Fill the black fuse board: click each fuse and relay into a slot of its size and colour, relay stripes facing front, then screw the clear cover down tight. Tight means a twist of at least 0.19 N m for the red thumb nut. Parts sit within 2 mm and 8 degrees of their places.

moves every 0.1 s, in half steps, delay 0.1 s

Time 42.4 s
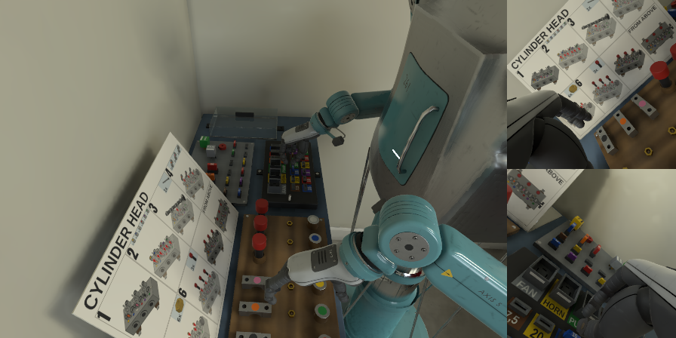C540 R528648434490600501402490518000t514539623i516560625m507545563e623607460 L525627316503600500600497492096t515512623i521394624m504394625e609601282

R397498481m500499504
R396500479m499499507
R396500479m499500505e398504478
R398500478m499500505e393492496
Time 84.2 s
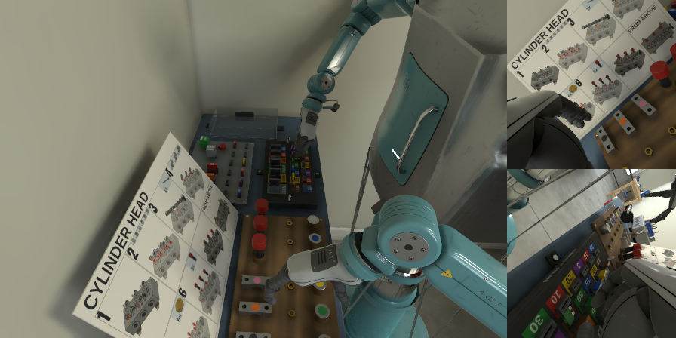C540 R537653453462592504490499401013t517527606i517567607m506544574e593558511 L525627316503600500600497492096t515512623i521394624m504394625e609601282

hold
R499486498
R500474500
R501462502497506499500
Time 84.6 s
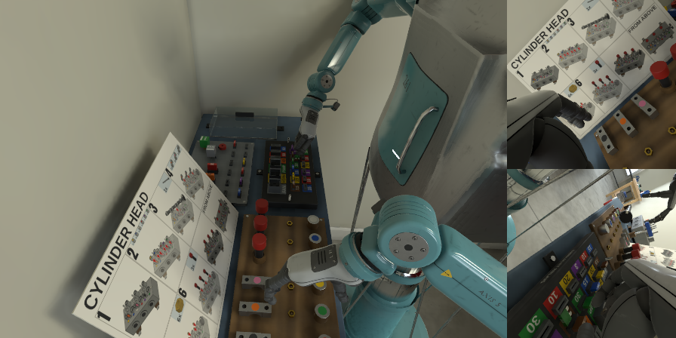C540 R537651452461592503490499401014t517527606i517567607m506544574e593557511 L525627316503600500600497492096t515512623i521394624m504394625e609601282

R503458501494514499500
R503470501493520500500
R502488499491524501500
R501496497490526500500
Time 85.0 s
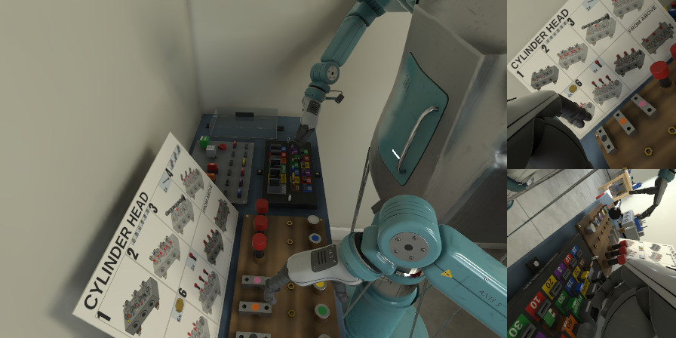C540 R537644453462592504479496402014t517527606i517567607m506544574e597553513 L525627316503600500600497492096t515512623i521394624m504394625e609601282

R502496499490526500500
R502496499490524500500
R502498499488526501500
R500498500488528501500
